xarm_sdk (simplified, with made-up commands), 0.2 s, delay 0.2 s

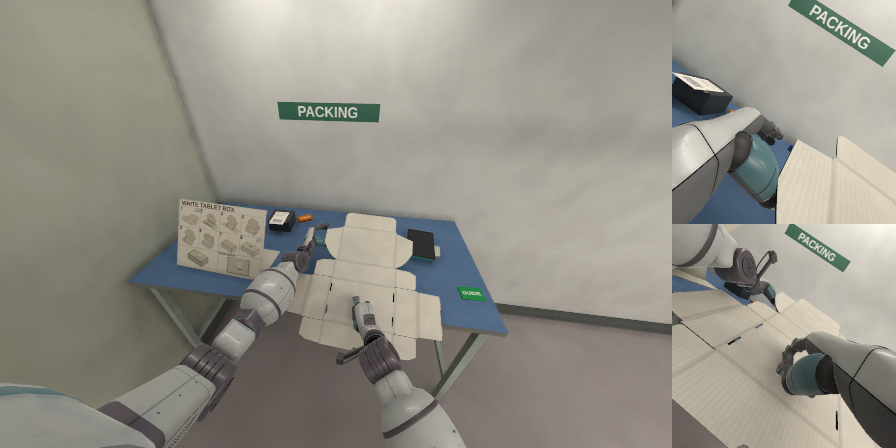R 591 68 797, 39 11 -92, 88 25 40, 0, tips 45 96 117, 41 136 149, 7 50 80. L 920 281 890, 68 -65 -33, -72 -67 -18, 119, tips 21 14 152, 30 -130 153, 6 -130 155. Base. Head 17 36. Camera 132 25 1550, 78 23 -58, 29 -96 0
right.set_servo_cartesian([590.7, 67.8, 797.3, 156.3, -0.1, 105.9])
right.set_gripper_position(0)
right.move_thumb(44.6, 96.1, 117.1)
right.move_index(40.6, 135.9, 149.3)
right.move_middle(7.4, 50.2, 79.8)
left.set_servo_cartesian([920.5, 281.2, 889.9, -152.1, -68.0, -73.4])
left.set_gripper_position(850)
left.move_thumb(21.1, 13.9, 151.8)
left.move_index(29.9, -129.9, 153.5)
left.move_middle(6.0, -129.8, 154.7)
base.move(0.0, 0.0, 0.0)
head.move(16.6, 35.5)

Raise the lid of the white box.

right.set_servo_cartesian([593.6, 68.4, 773.4, 156.7, 0.0, 105.8])
right.move_thumb(44.6, 96.0, 117.1)
right.move_index(40.5, 135.7, 149.4)
right.move_middle(7.5, 50.2, 79.7)
left.set_servo_cartesian([920.6, 281.5, 890.6, -152.1, -68.0, -73.4])
left.move_thumb(21.4, 13.5, 151.9)
left.move_index(29.9, -129.6, 153.6)
left.move_middle(6.1, -129.9, 155.0)
